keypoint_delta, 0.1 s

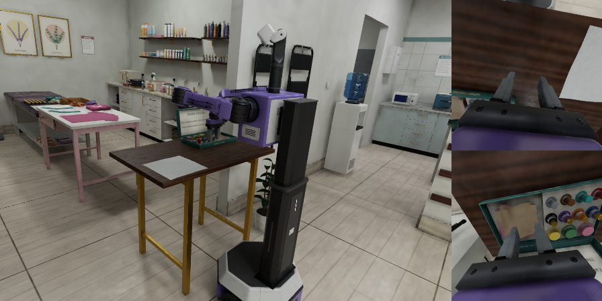R -3 432 1977, -7 100 6, -68 0 -73, 34. L -46 456 1644, 0 100 0, -72 0 -70, 49. Base. Camera 579, 2 31 95, 100 -7 0

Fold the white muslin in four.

R501501475 L489503488500499500502499499 B500500500
